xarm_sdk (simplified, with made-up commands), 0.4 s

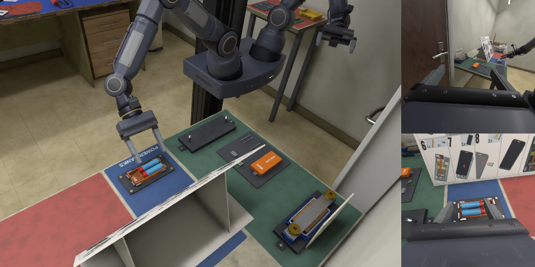R 296 -688 66, 79 -5 -61, -6 -100 0, 74. L 392 79 246, 44 -89 -7, -90 -44 0, 110. Camera 782 -969 690, -51 51 -69, 65 76 7
right.set_servo_cartesian([296.0, -687.5, 66.1, 179.9, -52.4, -3.4])
right.set_gripper_position(570)
left.set_servo_cartesian([391.5, 78.5, 246.3, -179.3, -85.9, -64.5])
left.set_gripper_position(850)

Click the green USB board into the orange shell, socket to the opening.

right.set_servo_cartesian([341.7, -600.7, 68.3, 180.2, -35.2, -15.1])
right.set_gripper_position(218)
left.set_servo_cartesian([392.0, 79.3, 246.0, -179.2, -86.0, -64.6])
